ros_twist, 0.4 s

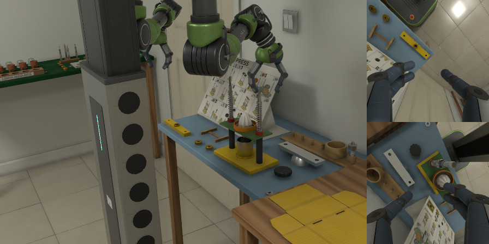R 387 -60 271, -10 -1 -99, -91 40 9, 58, tips 0 -38 145, 12 37 146, -12 37 147. L 222 449 280, 0 0 -100, -62 78 0, 49, tips 0 33 145, 12 -32 146, -12 -32 146. Base. Camera -492 -1212 732, 41 84 -37, 89 -46 -7

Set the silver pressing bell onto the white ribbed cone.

right_twist: {linear: {x: 0.108, y: -0.083, z: -0.185}, angular: {x: 0.05, y: 0.01, z: 0.47}}
right_gripper: {position: 0.058}
right_thumb: {thumb_x: 0.000, thumb_y: 0.000, thumb_z: 0.000}
right_index: {index_x: 0.000, index_y: 0.000, index_z: 0.000}
right_middle: {middle_x: 0.000, middle_y: 0.000, middle_z: 0.000}
left_twist: {linear: {x: 0.000, y: -0.001, z: 0.000}, angular: {x: 0.00, y: 0.00, z: 0.00}}
left_gripper: {position: 0.049}
left_thumb: {thumb_x: 0.000, thumb_y: 0.000, thumb_z: 0.000}
left_index: {index_x: 0.000, index_y: 0.000, index_z: 0.000}
left_middle: {middle_x: 0.000, middle_y: 0.000, middle_z: 0.000}
cmd_vel: {linear: {x: 0.000, y: 0.000}, angular: {z: 0.000}}
